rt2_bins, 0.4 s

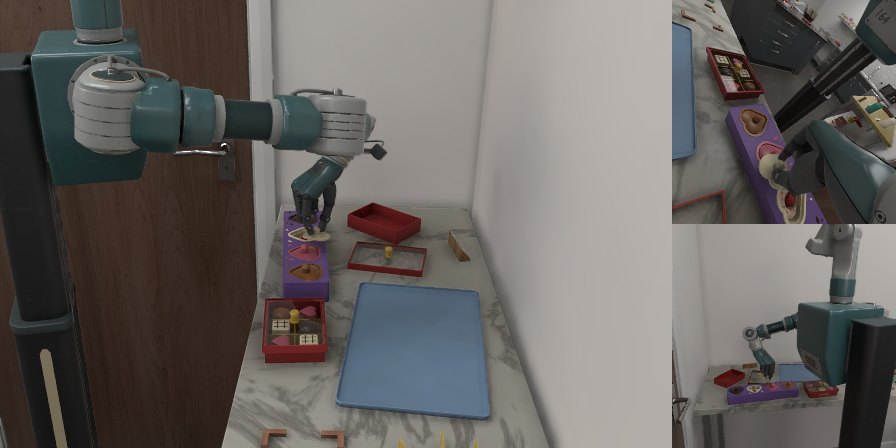R 427 86 93, -1 -1 -100, -93 -37 1, 4, tips 15 33 125, 15 60 126, 7 45 65, -10 42 58, -22 41 53. Base. Camera 97 -1210 716, 25 87 -42, 96 -27 1

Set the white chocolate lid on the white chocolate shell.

0 122 176 121 127 128 78 255 128 128 128 128 128 128 128 128 128 128 128 128 128 128 128 128 128 128
